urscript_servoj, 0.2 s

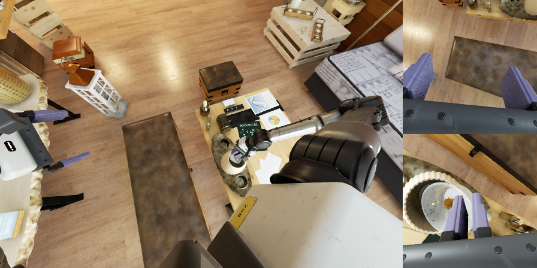R joints -47 65 -18 125 47 -21 107, 171 -297 288, 30 52 -80, 89 15 43, 10. L joints 65 30 -37 110 90 -92 130, 495 80 738, 9 -67 -73, -84 35 -42, 94. Torso joints 306. Camera 197 -42 1029, 24 -27 -93, -75 -66 0
servoj([-0.8118, 1.1431, -0.3078, 2.1864, 0.8127, -0.3655, 1.8680]) # right
rq_move(227) # right
servoj([1.1395, 0.5197, -0.6525, 1.9260, 1.5750, -1.5984, 2.2647]) # left
rq_move(0) # left
set_torso([0.306])

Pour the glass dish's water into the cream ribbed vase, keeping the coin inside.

servoj([-0.6890, 1.1450, -0.3642, 2.2015, 0.8549, -0.5726, 1.9403]) # right
rq_move(255) # right
servoj([1.1375, 0.5206, -0.6524, 1.9273, 1.5747, -1.5975, 2.2640]) # left
